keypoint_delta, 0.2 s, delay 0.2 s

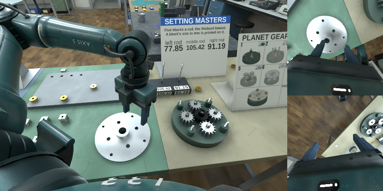R 430 110 74, 0 100 0, -86 0 51, 110. L -27 333 268, -4 100 -6, 76 -1 -65, 64. Base. Head 30 43. Camera 444, 0 69 73, 100 0 0

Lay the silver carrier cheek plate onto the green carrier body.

R500500500500500500500500500 L457527494501499499494499490 B500500500 E500500
